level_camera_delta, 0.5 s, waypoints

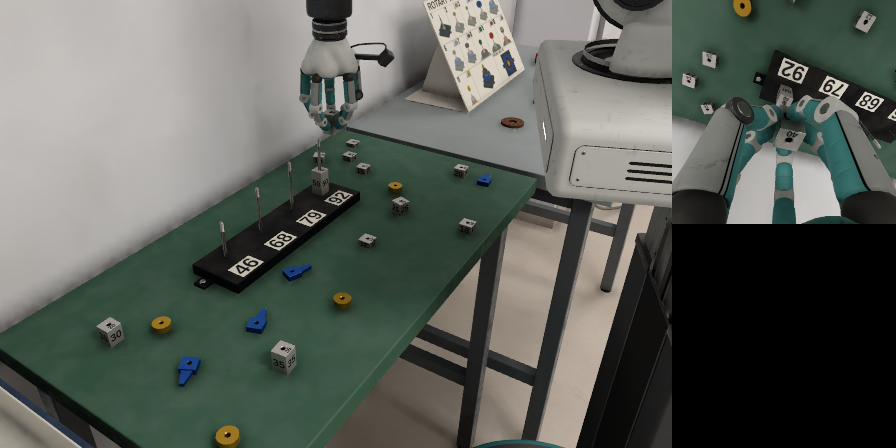R -15 423 1048, 0 100 0, -92 0 -39, 20, tips 0 -16 146, 18 -6 146, 13 17 146, -10 14 146, -14 -6 145. Base. Camera 599, -1 53 85, 100 2 0

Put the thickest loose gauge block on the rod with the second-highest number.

R426513435500506500485t500512493i481506489m486482487r515483487l513513491 B500500500
